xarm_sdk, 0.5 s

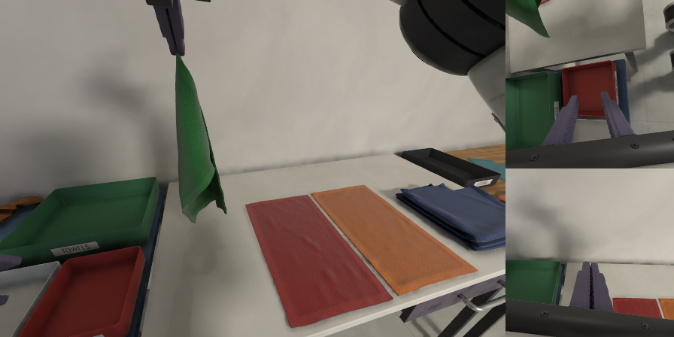R 632 -22 1332, 80 -5 -60, -12 -99 -8, 3. L 434 270 1030, 37 -30 -88, -92 -3 -38, 42. Base. Head -17 29. Camera 157 -27 1312, 84 -26 -48, -29 -96 0
right.set_servo_cartesian([631.7, -21.8, 1331.6, -172.4, -52.9, -13.2])
right.set_gripper_position(17)
left.set_servo_cartesian([434.0, 270.4, 1030.4, -156.6, -16.6, -94.9])
left.set_gripper_position(278)
base.move(0.0, 0.0, 0.0)
head.move(-17.1, 28.7)

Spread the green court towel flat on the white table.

right.set_servo_cartesian([631.8, -14.0, 1332.4, -172.8, -52.8, -11.9])
right.set_gripper_position(0)
left.set_servo_cartesian([430.4, 274.9, 1030.5, -156.7, -16.6, -94.1])
head.move(-17.0, 28.8)
